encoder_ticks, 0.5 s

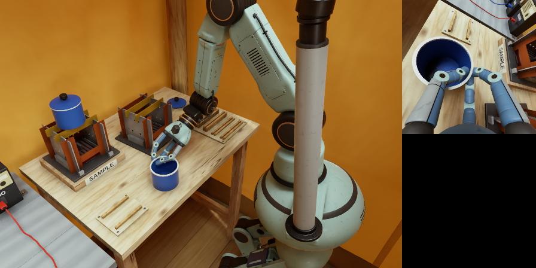R joints 11 23 138 97 56 -79, 370 125 57, 34 75 -57, 91 -41 0, 0, tips 0 -8 146, 5 5 146, -5 5 146. Torso joints 227. Base. Camera -66 743 730, 33 -73 -60, -91 -41 0
2175,2313,3619,3151,2680,1148,0,0,-8,146,5,5,146,-5,5,146,227,0,0,2048

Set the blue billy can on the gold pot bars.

2230,2142,3658,3098,2675,1327,35,0,19,127,-24,-14,116,24,-14,117,227,0,0,2048
